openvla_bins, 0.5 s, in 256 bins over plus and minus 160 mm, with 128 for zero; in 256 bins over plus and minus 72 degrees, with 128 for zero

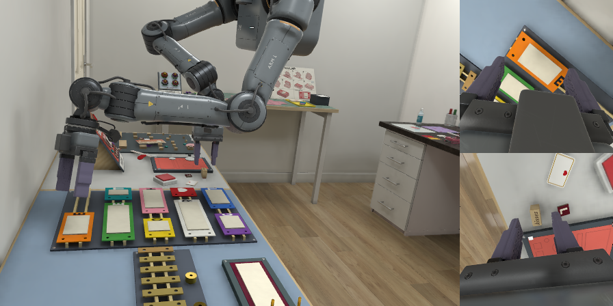R -82 26 1337, -10 96 27, -97 -3 -25, 46. L -346 78 885, -14 99 -5, -67 -6 74, 94. Base. Camera 1276, 10 -96 -27

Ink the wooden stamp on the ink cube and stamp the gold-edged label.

128 129 129 128 129 128 70 128 128 128 128 128 128 255 128 128 128
